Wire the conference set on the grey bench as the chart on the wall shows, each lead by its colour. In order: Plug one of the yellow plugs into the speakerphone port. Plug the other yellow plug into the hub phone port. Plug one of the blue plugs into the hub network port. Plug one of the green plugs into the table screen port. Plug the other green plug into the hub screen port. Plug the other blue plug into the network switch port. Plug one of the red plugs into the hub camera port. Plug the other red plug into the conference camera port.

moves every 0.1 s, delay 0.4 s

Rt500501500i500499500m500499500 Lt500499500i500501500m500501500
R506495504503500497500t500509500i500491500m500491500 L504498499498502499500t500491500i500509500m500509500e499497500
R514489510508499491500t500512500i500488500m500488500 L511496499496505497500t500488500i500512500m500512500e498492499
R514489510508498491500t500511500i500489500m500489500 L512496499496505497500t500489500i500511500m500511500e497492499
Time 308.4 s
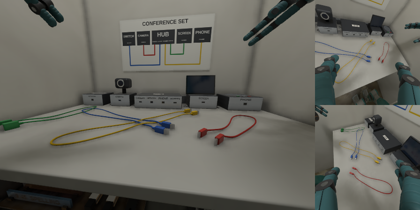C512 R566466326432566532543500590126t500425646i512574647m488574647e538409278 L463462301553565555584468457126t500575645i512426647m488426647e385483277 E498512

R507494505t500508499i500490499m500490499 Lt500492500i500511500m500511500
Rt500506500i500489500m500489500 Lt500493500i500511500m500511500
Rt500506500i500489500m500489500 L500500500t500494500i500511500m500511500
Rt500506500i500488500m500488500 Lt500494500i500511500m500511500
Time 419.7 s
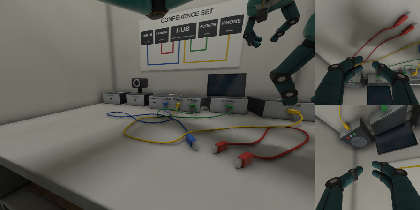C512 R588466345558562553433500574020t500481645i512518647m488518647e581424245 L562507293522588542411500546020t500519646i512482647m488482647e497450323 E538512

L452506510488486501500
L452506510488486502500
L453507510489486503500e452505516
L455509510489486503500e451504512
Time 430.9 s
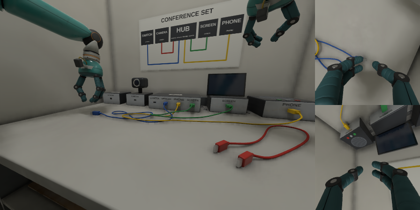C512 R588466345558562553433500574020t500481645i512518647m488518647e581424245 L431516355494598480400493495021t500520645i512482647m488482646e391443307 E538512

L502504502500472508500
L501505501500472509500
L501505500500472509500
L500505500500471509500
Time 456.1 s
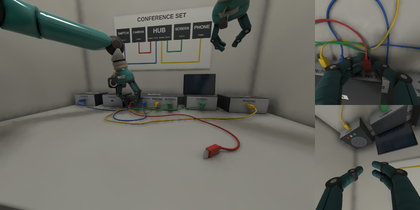C512 R567465359548562562421500561020t500481645i512518647m488518647e577424259 L469522372520597514404516525029t500525645i512478647m488478646e400458316 E528512

L501476498500499499500t500495500i500502500m500502500
L506483492498493499500t500495499i500504499m500503500
L513495483494486499500t500498500i500502500m500501500
L520500476492479498500
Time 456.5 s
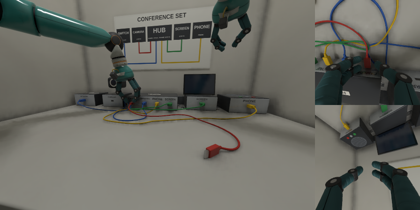C512 R567465359548562562421500561020t500481645i512518647m488518647e577424259 L469518371520597514404516525029t500525646i512479647m488479646e399457315 E528512

L523500471490474497500
L525499468489472497500
L525500467489472498500
L525500468489472499500
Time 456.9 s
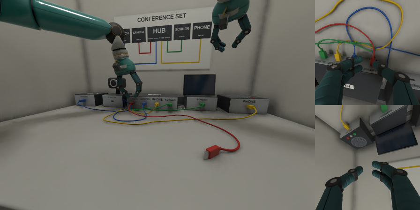C512 R567466359548562562421500561020t500481645i512518647m488518647e577424259 L472513366520597512402519510022t500520645i512481647m488481646e400455315 E528512

L525500468489472500500e514496507
L525500468489472500500e513497507
L525500468490472500500
L525500468489471501500
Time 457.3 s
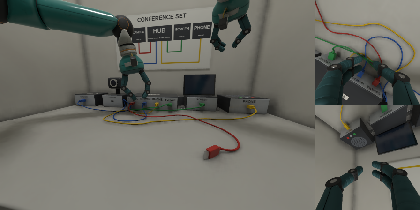C512 R567466359548562562421500561020t500481645i512518647m488518647e577424259 L483513352520598504408520467023t500521646i512481647m488481646e403455317 E528512

L525500468489471501500
L525500469489472502500
L525500468489472502500
L525501467489472503500e522497508
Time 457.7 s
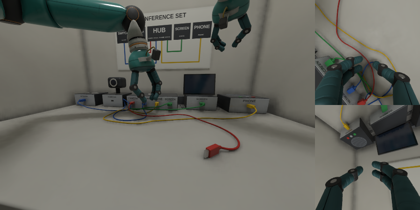C512 R567465359548562562421500561020t500481645i512518647m488518647e577424259 L494512338519598497430511429023t500521646i512481647m488481646e409454321 E528512

L525501468489472504500
L525501468489472504500
L525502468489472504500
L525503469490472505500
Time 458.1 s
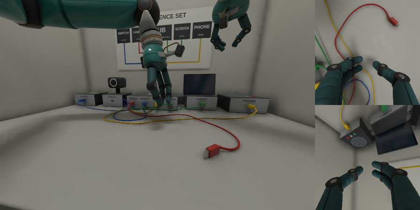C512 R567465359548562562421500561020t500481645i512518647m488518647e577424259 L505512324519598489465496406023t500521646i512481647m488481646e417454325 E528512

L524505469489472506500
L521509473489473506500e525499503
L516512480490474506500e518500502
L509515489492478505500e510506502
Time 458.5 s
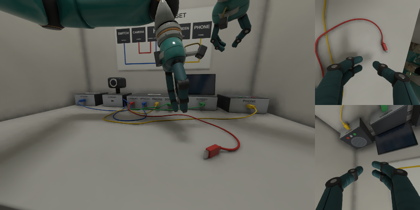C512 R567465359548562562421500561020t500481645i512518647m488518647e577424259 L515513310519596481507479402023t500521646i512481647m488481646e428454328 E528512

L503517496494484504500
L500510499497492502500
hold
L499500500
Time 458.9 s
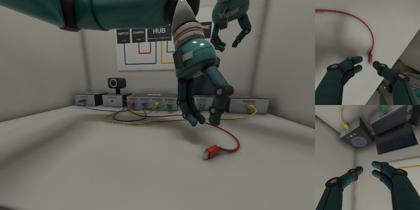C512 R567466359548562562421500561020t500481645i512518647m488518647e577424259 L524518299519595473545468417023t500521646i512481647m488481646e439454330 E528512

L500501500500500500500
Lt500496500i500504500m500504500
L502506499500504500500t500495498i500504499m500503499
L504510498500508500500t500497500i500503500m500503500
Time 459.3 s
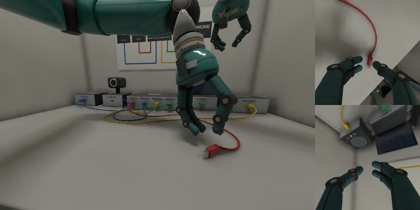C512 R567465359548562562421500561020t500481645i512518647m488518647e577424259 L524521299519594472555466424023t500521646i512481647m488481646e440456330 E528512

L504511497499509500500t500495498i500504499m500503499
L503509498500508500500t500490496i500508497m500508497
L501509499500505500500t500499500i500502500m500501500
L501509499t500504502i500497501m500498501
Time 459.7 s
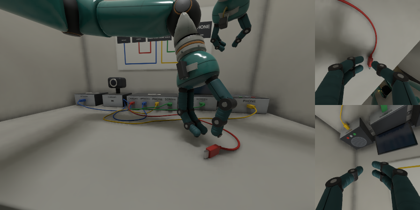C512 R567465359548562562421500561020t500481645i512518647m488518647e577424259 L524523298518594471552466422016t500517645i512484646m488483646e441457330 E528512

L501506498
L502506496t500507503i500497501m500498501
L503506494501500501500t500507504
L503506493503500502500t500505503
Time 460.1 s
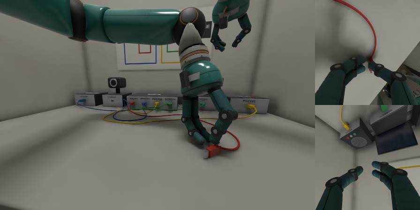C512 R567465359548562562421500561020t500481645i512518647m488518647e577424259 L526526298515594469544465417006t500511643i512488645m488487645e444460331 E528512

L503504494505500503500t500503502
L502504495507500504500t500501501
L502503495511500506500t500499500
L503502495515500508500t500498500
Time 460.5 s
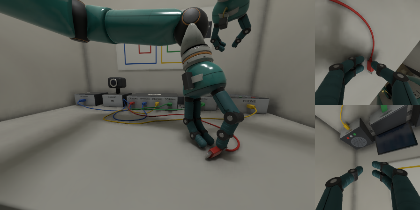C512 R567466359548562562421500561020t500481645i512518647m488518647e577424259 L527527296515594469544466417016t500518645i512485647m488484646e445461331 E528512

L503502495516500509500t500497499
L503501495515500508500
L502501497510500505500t500498499e522488493
L500502499t500498499
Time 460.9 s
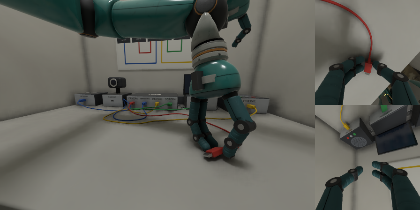C512 R567465359548562562421500561020t500481645i512518647m488518647e577424259 L528528294508598482546480414018t500520647i512485646m488484646e452458331 E528512

L500503500
L499503501
L499503501m500501500
hold
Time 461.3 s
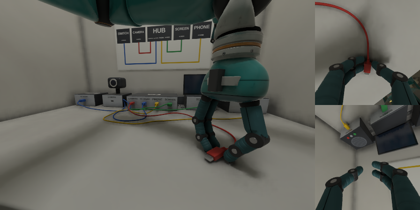C512 R567465359548562562421500561020t500481645i512518647m488518647e577424259 L528529293499600500547500412016t500518646i512485647m488484647e464452328 E528512

Li500504500m500504500
Li500505500m500501500
Lt500499500
Lt500499500i500505500m500499500
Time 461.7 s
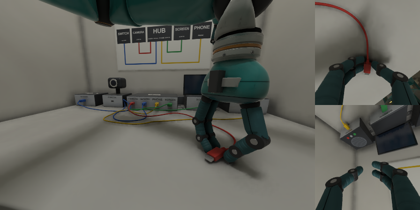C512 R567466359548562562421500561020t500481645i512518647m488518647e577424259 L528529293499600499547500412016t500517645i512485647m488484647e465452328 E528512

Li500505500
Li500505500
Li500501500m500501500
Lt500492497i500505498m500507498
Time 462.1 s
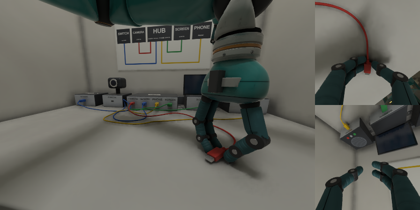C512 R567466359548562562421500561020t500481645i512518647m488518647e577424259 L528529293499600499547500412013t500517646i512489647m488485647e465452328 E528512

Lt500484494i500510495m500512496
Lt500480491i500514493m500515494
hold
L499502500m500514494
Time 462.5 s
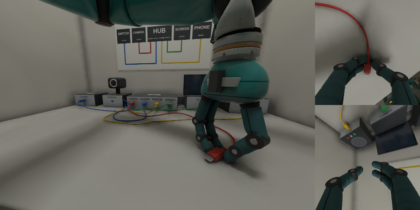C512 R567466359548562562421500561020t500481645i512518647m488518647e577424259 L528529293499600500547500412012t500518646i512492647m488484647e465452328 E528512

L499500500
L499496500
L500490500
L500484500
L501482500
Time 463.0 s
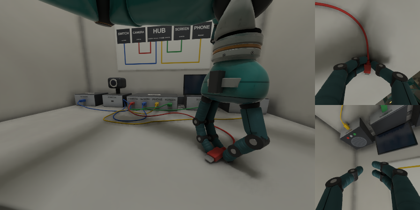C512 R567466359548562562421500561020t500481645i512518647m488518647e577424259 L528529293499600499547500412009t500515645i512493646m488486646e465452328 E528512

L500488500
hold
hold
hold
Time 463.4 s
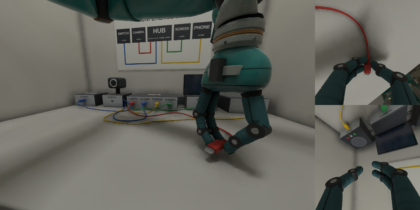C512 R567466359548562562421500561020t500481645i512518647m488518647e577424259 L528524293499600499547500412009t500515645i512493646m488487646e464450327 E528512

L495491505500507500500
L487483511501514499500
L474485522502520499500
L463492531502524499500
L457496535502526499500e443500501
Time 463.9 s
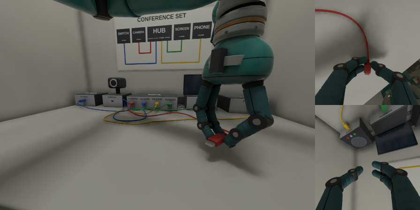C512 R567466359548562562421500561020t500481645i512518647m488518647e577424259 L528522293499600499547500412009t500515645i512493646m488487646e463449327 E528512

L456499535502526500500e443500497
L457500535503526500500e444502493
L458499536503526500500
L457501535503526501500
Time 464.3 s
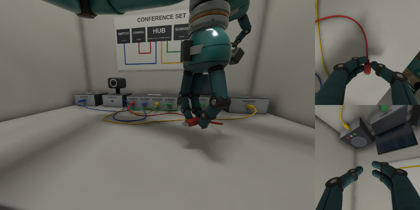C512 R567466359548562562421500561020t500481645i512518647m488518647e577424259 L518517302501600502521502402009t500515645i512493646m488487646e448447328 E528512

L457500535503526501500
L457500536503526501500
L457501536503526501500
L457501535504527501500
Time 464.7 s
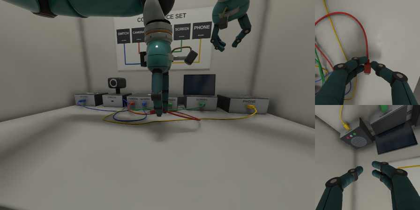C512 R567466359548562562421500561020t500481645i512518647m488518647e577424259 L499516317503600505482505402009t500515645i512493646m488487646e424448325 E528512

L457501535504527501500
L457501535504526501500
L458502536504526502500
L458502536504527502500
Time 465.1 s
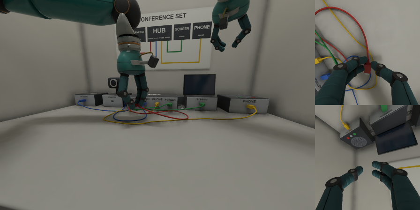C512 R567466359548562562421500561020t500481645i512518647m488518647e577424259 L481516332505600508447509416009t500515645i512493646m488487646e404449317 E528512

L459502536504527502500
L459503536505526502500
L461504536505526502500
L466505534505526502500
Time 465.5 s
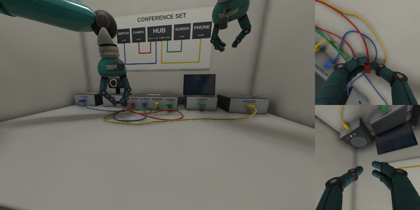C512 R567466359548562562421500561020t500481645i512518647m488518647e577424259 L462517348508599511419513443009t500515645i512493646m488487646e391450307 E528512

L474507531505525502500
L485510526504521502500
L495511520503515502500
L499508511502508502500
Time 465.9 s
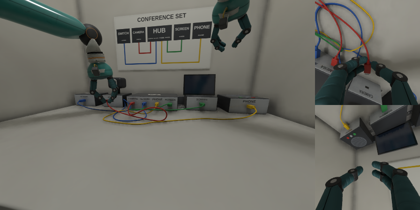C512 R567466359548562562421500561020t500481645i512518647m488518647e577424259 L444518364511598514403514479009t500515645i512493646m488487646e387450302 E528512

hold
hold
L500499500501500500500
hold
